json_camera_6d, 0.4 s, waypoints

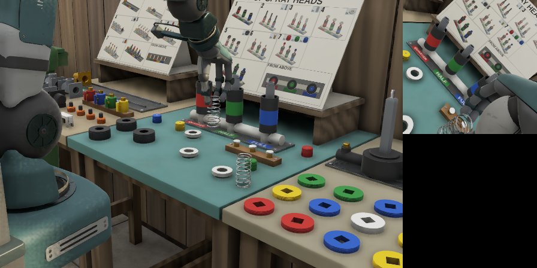R 29 -83 1073, -1 95 31, 62 -24 75, 26, tips 15 24 124, 24 66 126, 6 65 125. Base. Camera 413, 1 -95 -32
{"arm": {"position": [0.029, -0.083, 1.073], "rotation": [-0.787, -0.202, 0.583, 0.616, -0.237, 0.751], "gripper": 0.026, "thumb": [0.015, 0.024, 0.124], "index": [0.024, 0.066, 0.126], "middle": [0.006, 0.065, 0.125]}, "base": [0.000, 0.000, 0.000]}

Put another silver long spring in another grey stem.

{"arm": {"position": [0.136, -0.181, 1.140], "rotation": [-0.762, -0.213, 0.611, 0.647, -0.235, 0.725], "gripper": 0.011, "thumb": [0.016, 0.035, 0.121], "index": [0.023, 0.060, 0.124], "middle": [0.006, 0.061, 0.124]}, "base": [0.000, 0.000, 0.000]}
